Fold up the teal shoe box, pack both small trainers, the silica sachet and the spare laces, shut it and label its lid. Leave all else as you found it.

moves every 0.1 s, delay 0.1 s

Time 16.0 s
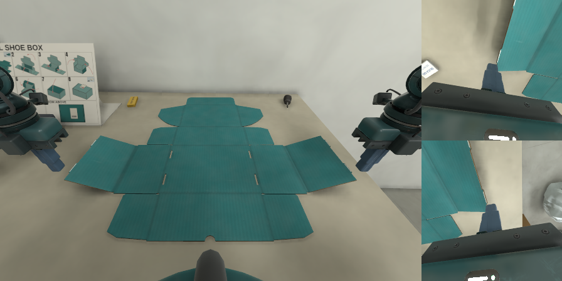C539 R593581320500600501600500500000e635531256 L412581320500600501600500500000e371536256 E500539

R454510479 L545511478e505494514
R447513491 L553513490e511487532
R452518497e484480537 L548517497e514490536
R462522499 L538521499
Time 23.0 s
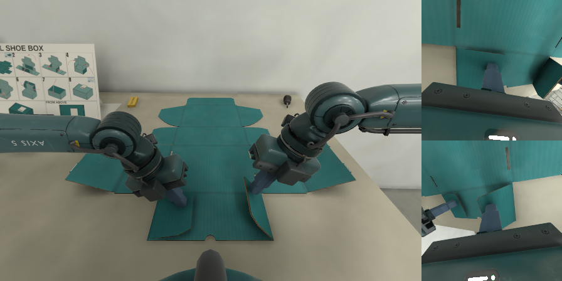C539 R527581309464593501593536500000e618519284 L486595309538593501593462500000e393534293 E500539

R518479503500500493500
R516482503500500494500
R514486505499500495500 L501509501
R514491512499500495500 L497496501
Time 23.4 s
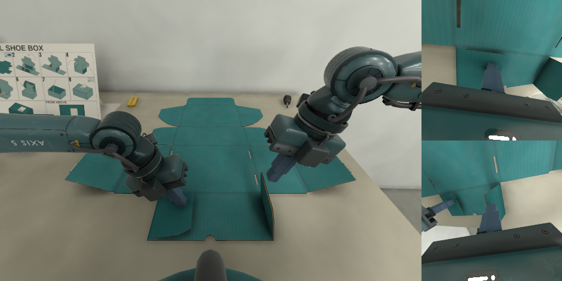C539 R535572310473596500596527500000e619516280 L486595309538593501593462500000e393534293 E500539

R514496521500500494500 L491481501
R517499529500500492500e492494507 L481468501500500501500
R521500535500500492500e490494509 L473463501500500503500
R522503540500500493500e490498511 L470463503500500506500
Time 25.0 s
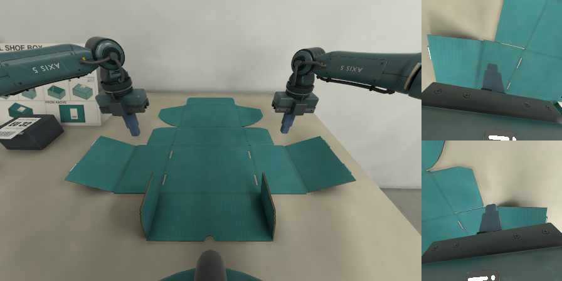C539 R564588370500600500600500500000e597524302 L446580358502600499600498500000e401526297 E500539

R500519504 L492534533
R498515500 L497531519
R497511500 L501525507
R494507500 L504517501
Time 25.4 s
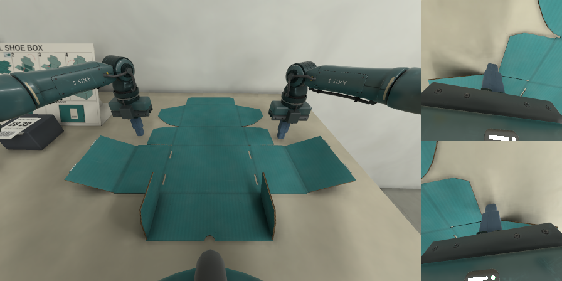C539 R564596372500600500600500501000e595529305 L441593372501600499600499500000e410533304 E500539

R491503500 L508511500
R489501500 L511505501
R490501500 L512502501
R493501500 L509502500500500500500
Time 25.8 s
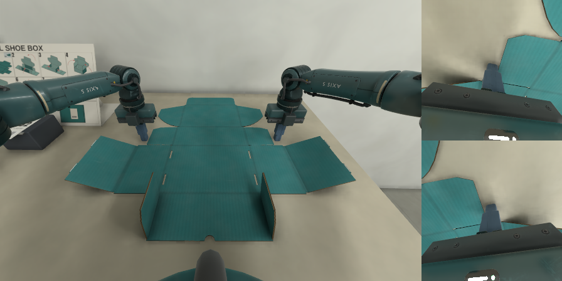C539 R561598373500600500600500500000e593529306 L444598373500600500600500500000e411536305 E500539

R497501500
hold
hold
L504497500
L505492500500500497500
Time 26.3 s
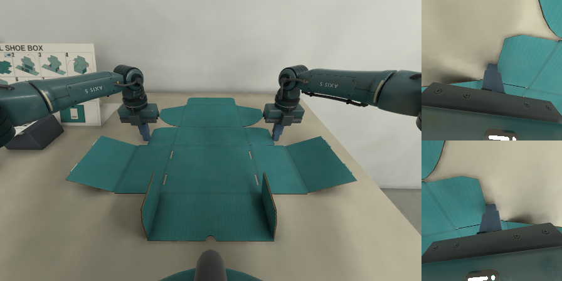C539 R560598373501600500600499500000e593529306 L445598373499600501600501500000e412535306 E500539

L507484500500500492500
L509479500500501487500
L514476500500501482500
L519475500500501478500
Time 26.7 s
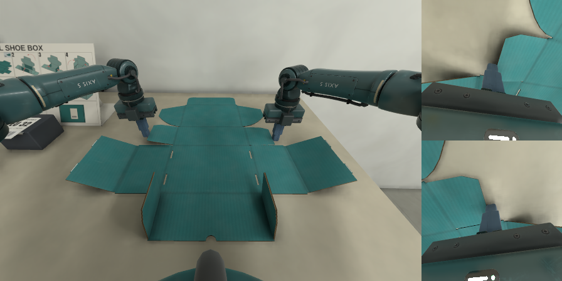C539 R560598373501600500600499500000e593529306 L446592373508600500600492501000e410534305 E500539

L525476499500501479500
L529479499500501484500
L534485499500501491500e508495504
L537491499
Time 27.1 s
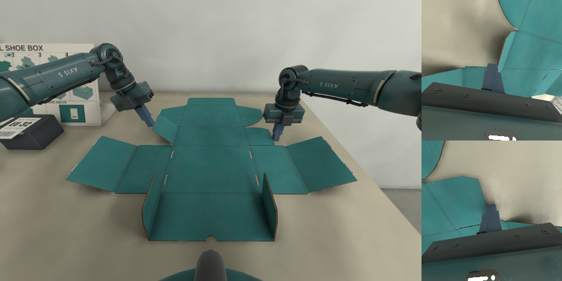C539 R560598373501600500600499500000e593529306 L454581373534594501594466500000e407535303 E500539

L539495500500500499500
L540502500
L538512500
L535521500
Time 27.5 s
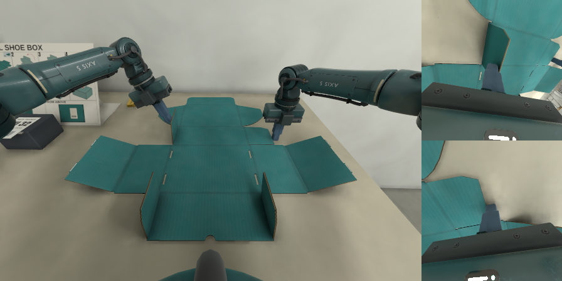C539 R560598373501600500600499500000e593529306 L471579373537593500593463500000e415533307 E500539

L530528500
L524532501
L515531501
L508526500
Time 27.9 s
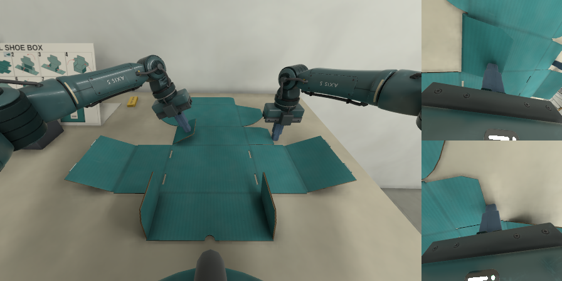C539 R560598373501600500600499501000e593529306 L484590373537593500593463500000e422538310 E500539

R498499500 L503515500
R496495500 L502511500499500500500
R495490500499500503500
R493485500499500507500
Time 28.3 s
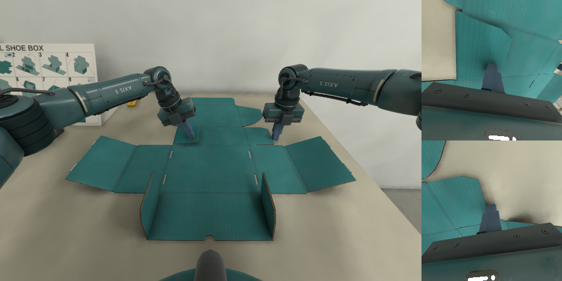C539 R560597373501600501600499500000e593529306 L486595373537593501593463500000e423540311 E500539

R490480500500500513500
R486477500500499519500 L502510500
R481476500500499522500
R477478500499499522500
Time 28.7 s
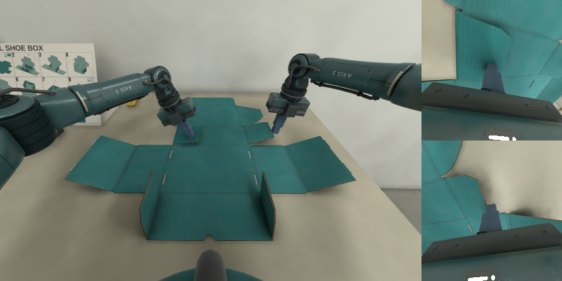C539 R557588373485599501599515500000e597528304 L486595373537593500593463500000e423540311 E500539

R473481500499499515500e500499500
R471485500499500507500e493494502
R466490500500500503500e487495507
R464497500e484497508
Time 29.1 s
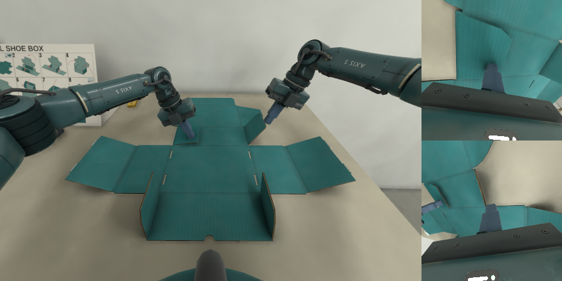C539 R547579373464593501593536500000e597528304 L486595373537593501593463500000e423540311 E500539

R462506500e481500510
R462510501e480502510
R465516501e481504509
R469523501
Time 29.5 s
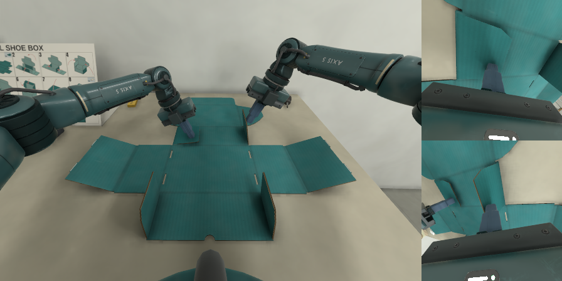C539 R531579373463593501593537500000e590527307 L486595373537593500593463500000e423540311 E500539

R474529502499500500500
R480532502
R487530502
R493525501 L502509500
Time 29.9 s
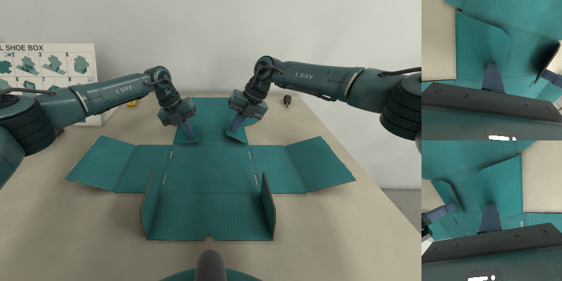C539 R520590373463593500593537500000e583532311 L486595373537593500593463500000e424540311 E500539

R497515501 L500502500
L497494500
L493485500
L489477501
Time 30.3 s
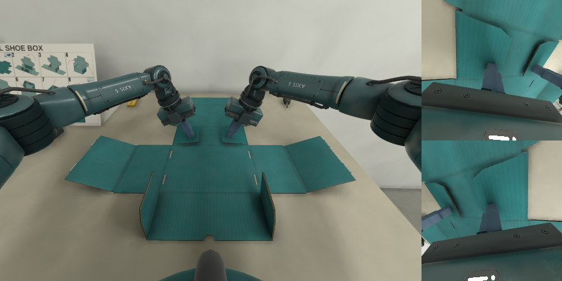C539 R518595373463593500593537500000e581534311 L485594373537593500593463500000e423540311 E500539

L485476501
L483478501500500501500
L481479500500500503500
L481479499500500505500e494483496
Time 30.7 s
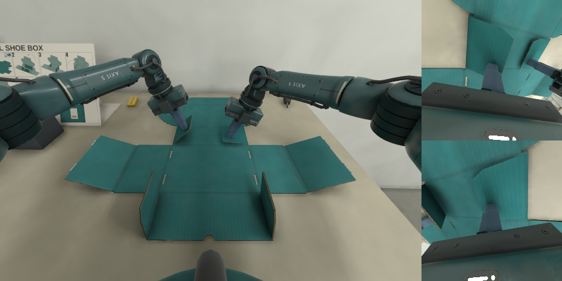C539 R518595373463593500593537500000e581534311 L479584373537593500593463500000e419535309 E500539

L481480498500500506500e496482497
L482480498500500506500e497484497
L484483499499500506500
R499507501 L487486499499500506500
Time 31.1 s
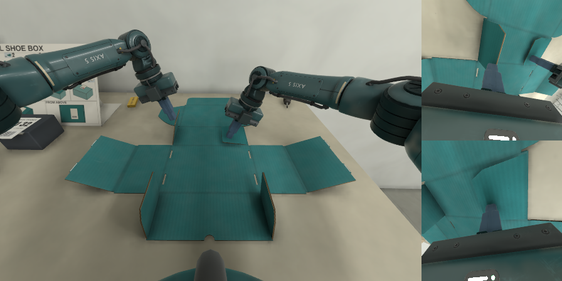C539 R518595373463593500593537500000e581534311 L471574372529596501596471500000e417528307 E500539

R503495501 L492491497500500505500
R509481501 L497495495500500504500
R518468500 L498495492500500505500
R524464498501500499500 L499494491500500506500
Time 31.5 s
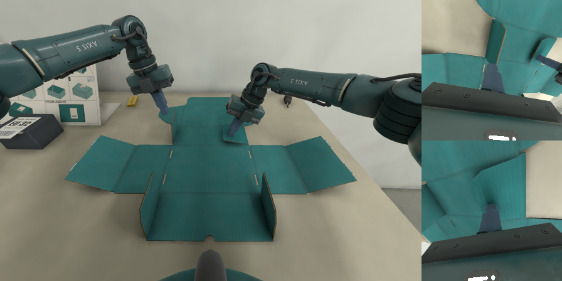C539 R520591372463593500593537500000e583533310 L468569370522598500598478500000e417525306 E500539

R528465497500500495500 L498494490500500506500
R528466496500500491500 L498494490500500506500
R524466490500500487500e502470491 L498494492500500505500
R519469483500500485500 L499496493500500505500
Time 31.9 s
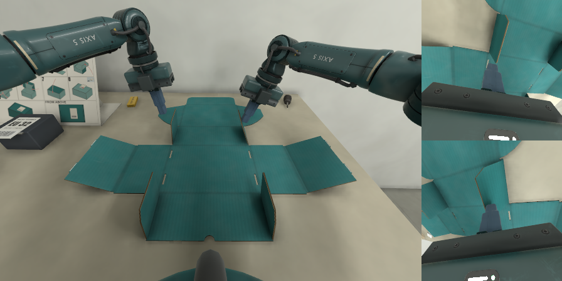C539 R531576371470595500595530500000e588524307 L467567366513599501599487500000e416521305 E500539

R511476480500500485500 L499497494500500504500
R506484481499500486500 L500498496500500503500
R502492488 L500499498
R500498496500500497500
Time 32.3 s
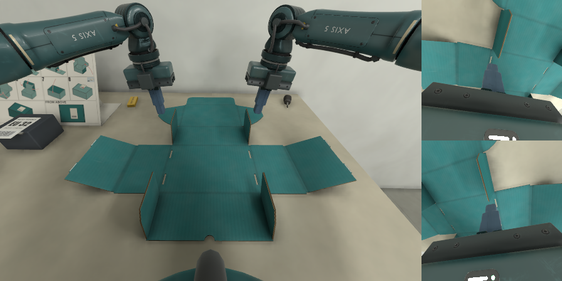C539 R537565364491600500600509500000e588513303 L466565363507600501600493500000e416519304 E500539

hold
hold
hold
hold
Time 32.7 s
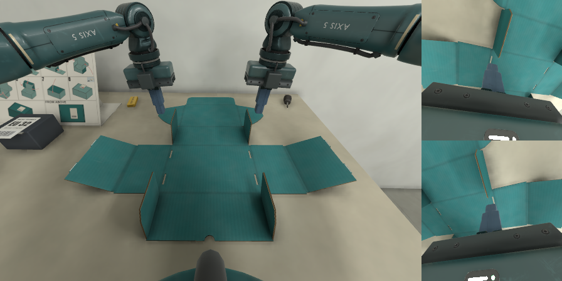C539 R537565363493600500600507500000e587512303 L466565363507600501600493500000e416519304 E500539

hold
R499500500 L500500499
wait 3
R499502505500506501500 L506503493
R498503511501514502500 L513508485500500501500
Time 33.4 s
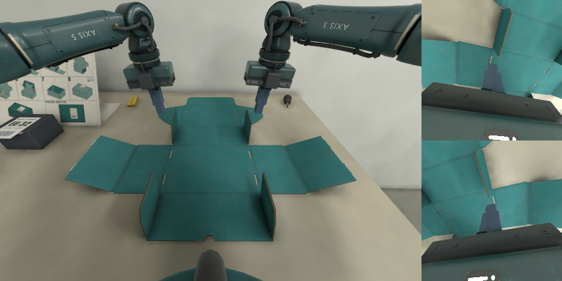C539 R537565363493600500600507500000e587512303 L467565363507600501600493500000e416519304 E500539

R498504517503523503500 L521512477
R498505521504528504500 L527516471499500502500
R498506523504531504500 L530517467499500502500e504498501
R497506524504531504500 L531518466500500502500
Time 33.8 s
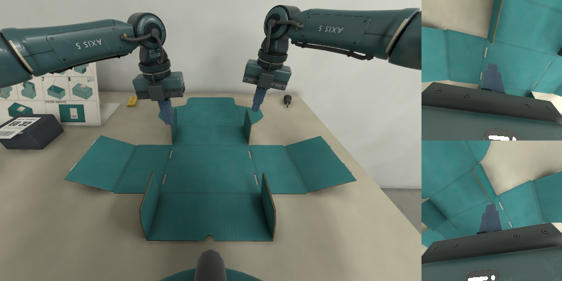C539 R536566370490599506595511470000e585513304 L475569354505600500600495500000e416519304 E500539

R497505524504531504500 L531517466500500502500
R498505524503531504500 L530518466
R499506524504531504500 L530519467500500501500
R498505523504531504500 L527520470500500502500
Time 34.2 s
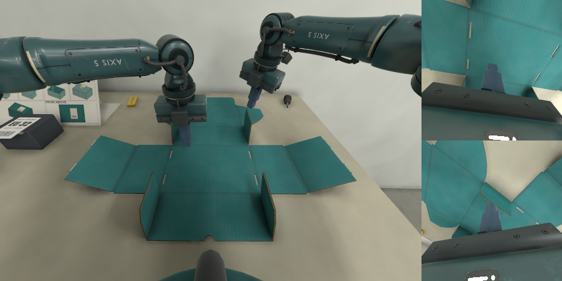C539 R535569380490598516570519431000e580515307 L488577339502600500600498500000e420519306 E500539

R498505523504531504500e481501505 L520523478
R499506523504531504500 L512526487
R499505523504530503500 L505528495499500500500
R500508521503528503500 L502527498e502509503
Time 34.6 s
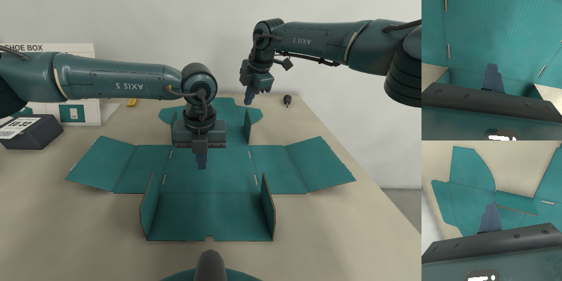C539 R534571390494596526530527409000e572516309 L497587329500600501600500500000e426522308 E500539

R499515514502520503500 L500521500
R499523506502510501500 L500514500
R500527502501504500500 L500511501
R501526500 L500510501
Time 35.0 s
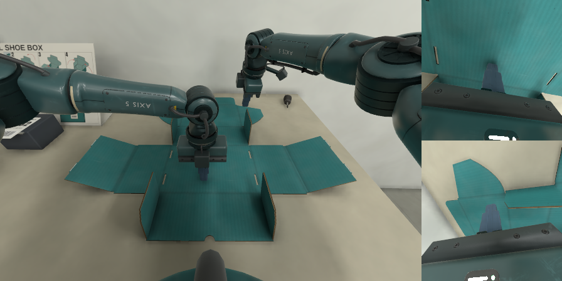C539 R534577396500595531501531405000e566521311 L498597329500600500600500500000e427525310 E500539

R501516500 L499509501
R500507500
hold
hold
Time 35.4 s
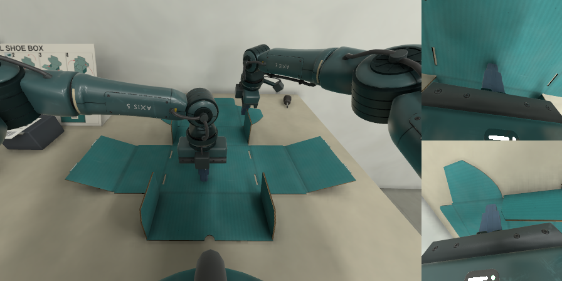C539 R534585396500595531500531405000e567524312 L498597329500600500600500500000e427526310 E500539

hold
hold
R501500502
hold
hold
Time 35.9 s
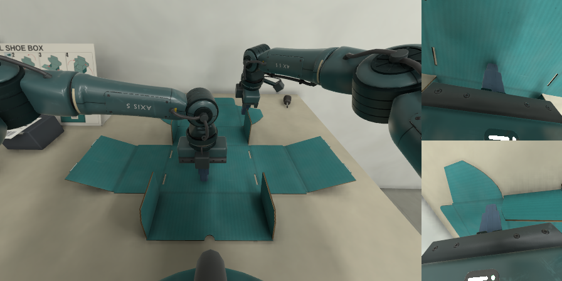C539 R534584396500595531500531405000e567524312 L498597329500600500600500500000e427526310 E500539

hold
R500497496
R500492489499500500500
R500484483498500500500
R500479479497500500500
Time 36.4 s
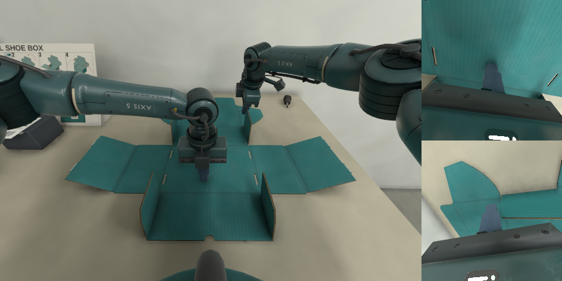C539 R534582394500595531500531405000e569521311 L498597329500600500600500500000e427526310 E500539

R499477476496500500500
R499478473496500500500
R499482469496499500500
R500485467495499500500e516479486
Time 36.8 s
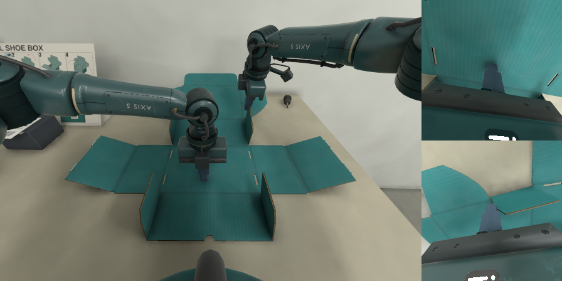C539 R534573384500596527500527404000e576512307 L498597329500600500600500500000e427526310 E500539

R499490465495500500500
R499495465495500500500
R499500464495500500500
R500504464495500500500
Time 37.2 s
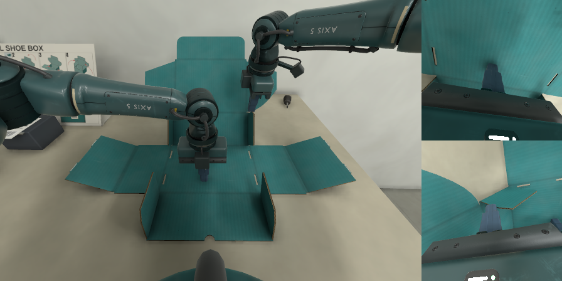C539 R534567370500598522500522402000e583505301 L498597329500600500600500500000e427526310 E500539

R500509466495500500500
R500512468495500500500
R500513474e509496493
R500512482498500500500e505497495 L499508498
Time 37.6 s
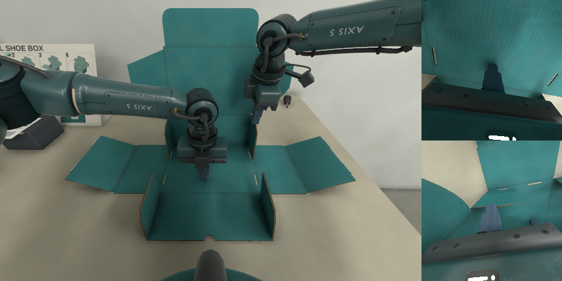C539 R534569354500599516500516401000e590502296 L498597329500600500600500500000e427526310 E500539

R500507491 L499498487
L500487475500501500500
L502477469500507500500
L504476469500515500500
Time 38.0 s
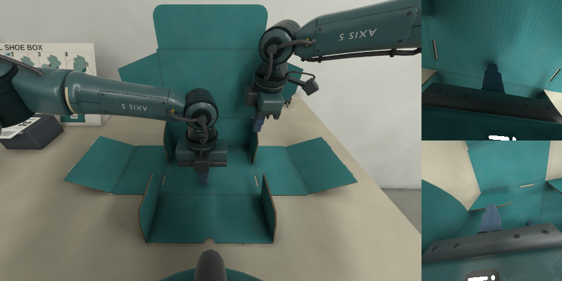C539 R534571349500599515500515401000e591500294 L498595323500600500600500499000e426524309 E500539

L508483472500524500500
L510489476500531500500
L511491478500534500500e511495501
L511492477500535501500
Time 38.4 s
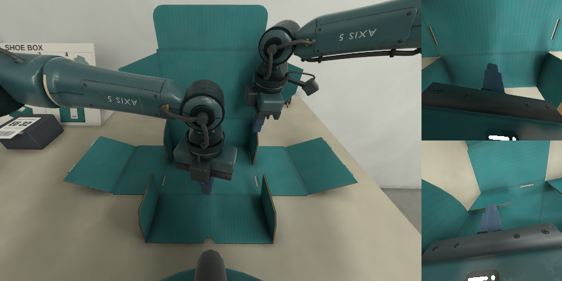C539 R534571349500599515500515401000e591500294 L501587311500600500594500467000e427520308 E500539

L512492477500534501500
R500505500499500500500 L512492477500534500500
L511492478500534500500
L511492478500534500500
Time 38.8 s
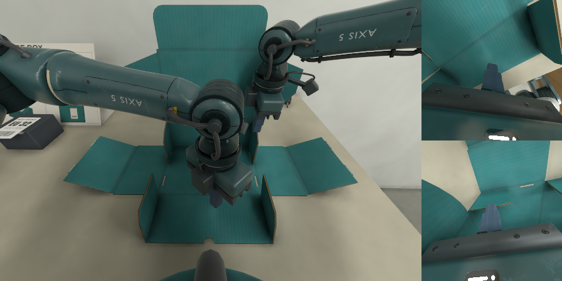C539 R534571349500599515500515401000e591500294 L506583301500600501565500424000e432519309 E500539

L512492478500534500500e516497501
L513493478500533500500
L521497480499527500500
L530504484499520500500
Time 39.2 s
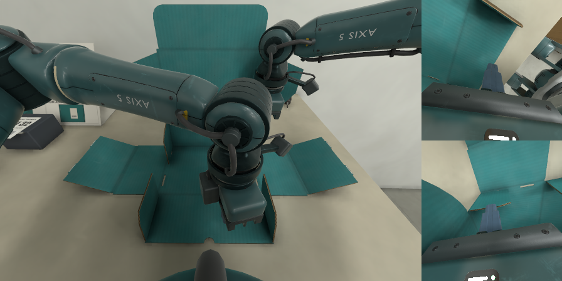C539 R534571349500599515500515401000e591500294 L512579291500600501519501402000e439518310 E500539

L542511488500511500500
L547517492500504500500
L535520498
L518520503
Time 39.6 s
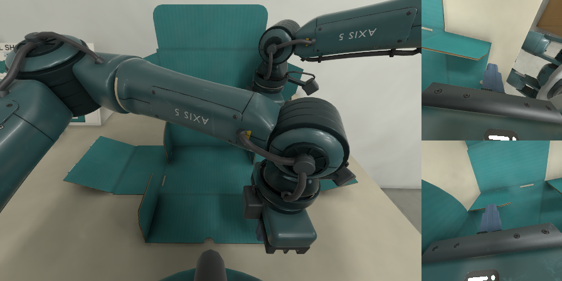C539 R534571349500599515500515401000e591500294 L528583285500600500500500400000e458521310 E500539

L507513504
hold
L500501501
hold
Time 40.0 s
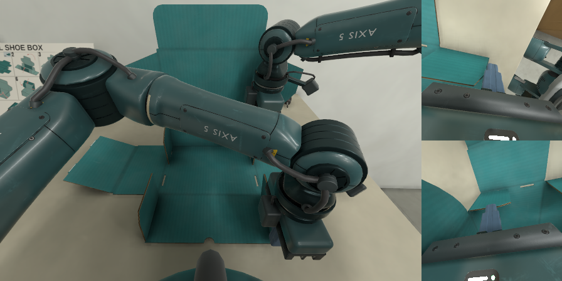C539 R534571349500599515500515401000e591500294 L533588286500600500500500400000e462524310 E500539

L500500501
L501494505503500500500
L502486509508500500500
L501479514513500500500e504474491
L501475518518500500500
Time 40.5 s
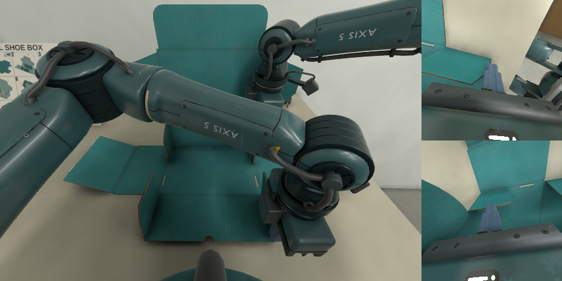C539 R534571349500599515500515401000e591500294 L533586288500600506500506400000e463522309 E500539

L500474524520500500500
L500476527521500500500
L500481530521499500500
L500485532521499500500
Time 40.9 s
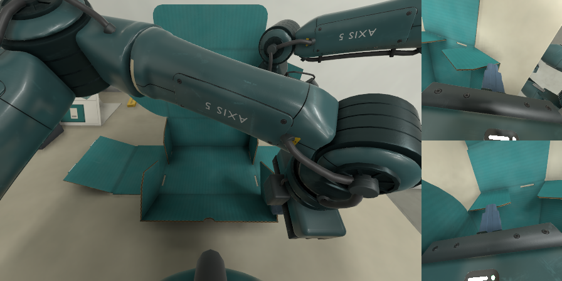C539 R534571349500599515500515401000e591500294 L534575297500595533499533405000e464509304 E500539

L500488533521500499500
L500490532521500500500
L500493532520500500500
L500496533520500500500
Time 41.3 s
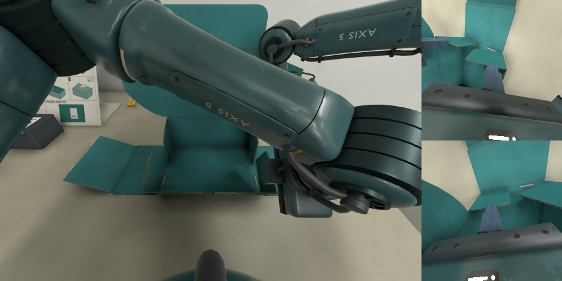C539 R534571349500599515500515401000e591500294 L534569310500580560500560420000e466502300 E500539

L500500533520500500500
L500504531519500500500
L500506524513500500500
L499507517506500500500
